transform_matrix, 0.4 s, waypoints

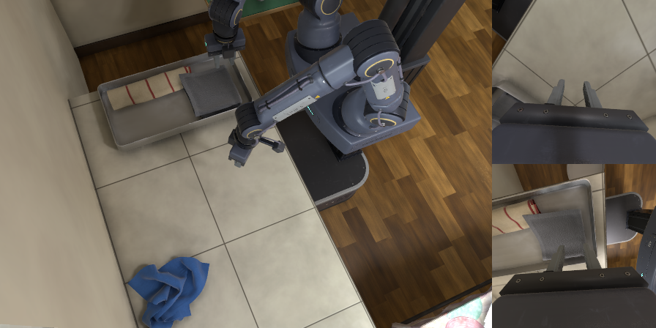R 398 -151 149, 0 -1 -100, -99 11 0, 36. L 467 156 126, 4 -2 -100, 75 66 2, 36. Base. Camera 714 575 1230, -21 -33 -92, -92 39 7
right matrix: -0.113 -0.994 -0.005 0.398 -0.994 0.113 -0.007 -0.151 0.008 0.004 -1.000 0.149; gripper: 0.036
left matrix: -0.664 0.747 0.039 0.467 0.747 0.665 -0.019 0.156 -0.040 0.017 -0.999 0.126; gripper: 0.036
base: 0.000 0.000 0.000

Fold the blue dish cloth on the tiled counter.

right matrix: -0.262 -0.965 -0.005 0.408 -0.965 0.262 -0.004 -0.106 0.005 0.003 -1.000 0.154
left matrix: -0.898 0.391 0.203 0.551 0.392 0.919 -0.037 0.271 -0.200 0.047 -0.979 0.112
